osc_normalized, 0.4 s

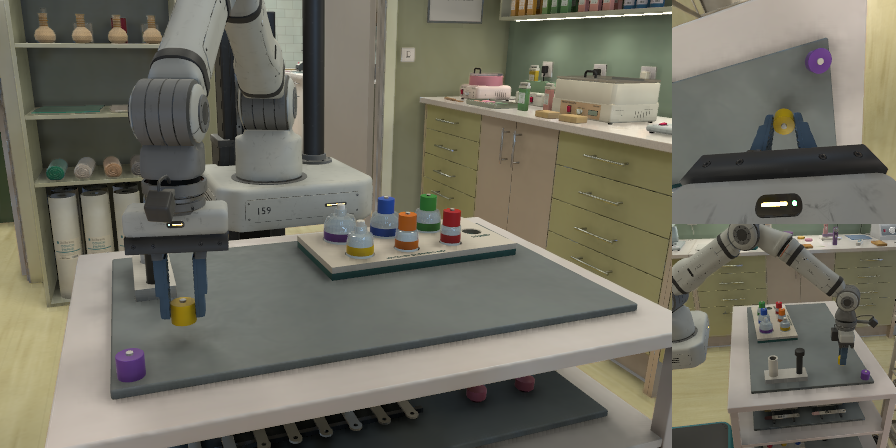R 653 -263 55, 0 0 -100, -19 -98 0, 28. Base. Camera 1320 -330 351, -89 35 -29, 36 93 1

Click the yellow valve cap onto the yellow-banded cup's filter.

[-0.273, 0.524, 0.146, 0.000, 0.000, 0.000, 0.63, 0.000, 0.000, 0.000]
